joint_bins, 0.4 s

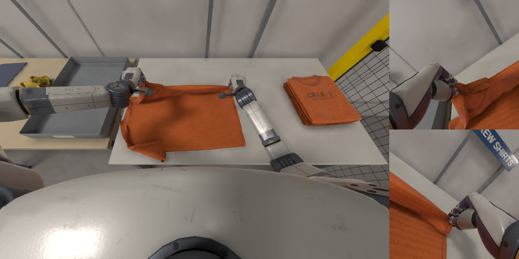R joints 20 21 -25 89 -8 -38 38, 687 -212 891, 52 0 -85, 85 0 52, 0, tips 16 40 125, 21 52 126, 5 49 126, -13 47 122, -28 49 110. L joints 84 58 -114 112 -5 -53 105, 621 258 985, 52 1 -86, -86 0 -52, 0, tips 14 -39 124, 21 -52 126, 3 -51 126, -12 -47 122, -28 -49 109. Torso joints 765. Base. Head 0 63. Camera 113 0 1456, 45 0 -89, 0 -100 0

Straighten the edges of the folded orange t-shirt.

110 123 137 134 107 145 136 0 128 128 128 128 128 128 128 128 128 128 128 128 128 128 128 98 137 127 146 79 106 151 0 128 128 128 128 128 128 128 128 128 128 128 128 128 128 128 129 128 128 128 128 128
